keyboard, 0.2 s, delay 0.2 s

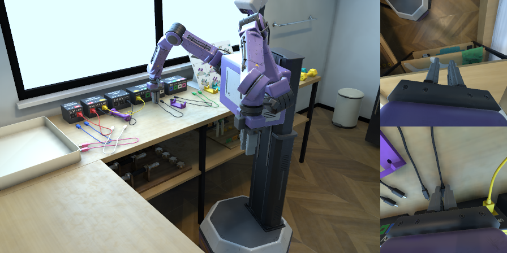R -211 778 1909, -3 100 5, -82 0 -57, 11. L 181 524 897, 0 100 0, 34 0 -94, 24. Base. Camera 801, 0 45 89, 100 0 0

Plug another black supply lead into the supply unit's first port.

R> a12 r41 s10 q1 x11
